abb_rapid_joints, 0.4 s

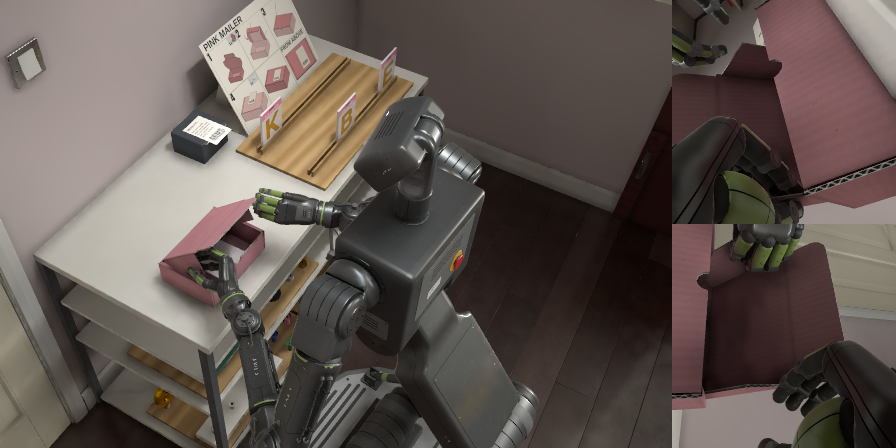R joints 14 41 -58 127 -55 -39 28, 443 -71 897, 96 -8 -28, 21 85 48, 33, tips 15 21 124, 21 68 125, 4 69 125, -12 69 121, -27 73 109. L joints -7 36 -29 121 -55 -15 2, 468 153 866, 97 21 -9, -22 96 -17, 0, tips 14 -34 124, 22 -46 124, 5 -50 125, -12 -57 121, -27 -57 109. Torso joints 381. Base. Camera -375 861 2221, 36 -56 -75, -82 -58 4
T_ROB_R: MoveAbsJ [13.9,41.4,-58.4,127.5,-55.3,-39.3,28.3], vmax, fine, tool0;
T_ROB_R: g_MoveTo 32.6;
T_ROB_R: Set_thumb [15.2,20.9,124.1];
T_ROB_R: Set_index [20.8,68.0,125.0];
T_ROB_R: Set_middle [4.3,69.1,125.2];
T_ROB_R: Set_ring [-12.1,69.4,121.1];
T_ROB_R: Set_little [-27.2,72.8,108.9];
T_ROB_L: MoveAbsJ [-7.1,35.6,-28.9,120.5,-55.0,-15.2,1.7], vmax, fine, tool0;
T_ROB_L: g_MoveTo 0.0;
T_ROB_L: Set_thumb [14.2,-34.5,124.3];
T_ROB_L: Set_index [22.2,-45.7,123.8];
T_ROB_L: Set_middle [4.7,-50.5,125.4];
T_ROB_L: Set_ring [-12.3,-56.8,120.8];
T_ROB_L: Set_little [-27.2,-57.3,109.1];
Set_torso [381.2];
Set_base [0.0,0.0,0.0];

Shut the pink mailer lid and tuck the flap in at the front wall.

T_ROB_R: MoveAbsJ [13.2,35.8,-51.6,134.7,-40.8,-52.2,38.2], vmax, fine, tool0;
T_ROB_R: g_MoveTo 38.1;
T_ROB_R: Set_thumb [15.1,19.9,124.6];
T_ROB_R: Set_index [20.8,73.0,125.0];
T_ROB_R: Set_middle [4.4,73.0,125.2];
T_ROB_R: Set_ring [-12.1,74.3,121.2];
T_ROB_R: Set_little [-27.2,75.8,108.9];
T_ROB_L: MoveAbsJ [-7.1,35.5,-28.9,120.5,-55.0,-15.3,1.7], vmax, fine, tool0;
T_ROB_L: Set_thumb [16.6,-49.6,119.3];
T_ROB_L: Set_index [20.0,-37.0,119.8];
T_ROB_L: Set_middle [4.5,-46.3,123.4];
T_ROB_L: Set_ring [-12.3,-56.7,120.8];
T_ROB_L: Set_little [-27.2,-57.2,109.1];
